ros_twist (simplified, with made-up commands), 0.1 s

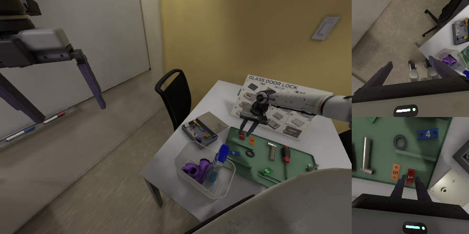R 408 -593 38, 0 0 -100, 76 65 0, 34. L 465 121 407, 0 0 -100, 0 -100 0, 128. Base. Head -23 43. Camera 146 -32 599, 67 -29 -68, -39 -92 0

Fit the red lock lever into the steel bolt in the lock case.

right_twist: {linear: {x: 0.005, y: -0.004, z: -0.034}, angular: {x: 0.00, y: 0.00, z: 0.00}}
right_gripper: {position: 0.034}
left_twist: {linear: {x: 0.000, y: 0.000, z: 0.000}, angular: {x: 0.00, y: 0.00, z: 0.00}}
left_gripper: {position: 0.128}
cmd_vel: {linear: {x: 0.000, y: 0.000}, angular: {z: 0.00}}
head: {pan: 0.00, tilt: 0.00}
